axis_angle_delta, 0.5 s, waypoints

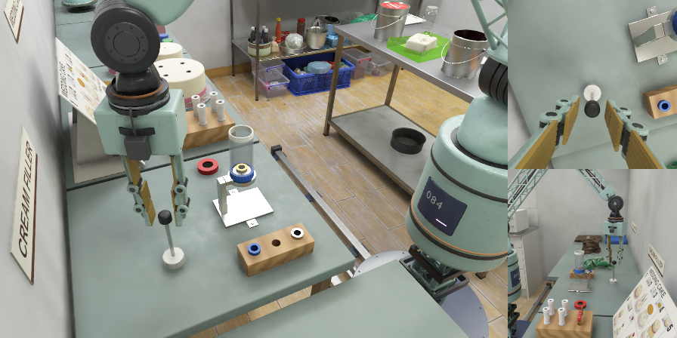R 829 -92 154, 0 1 -100, -91 42 0, 45. Camera 870 420 652, -32 -71 -63, -91 41 1

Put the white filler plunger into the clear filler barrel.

position: 0.1 0.0 0.0; gripper: 1.4
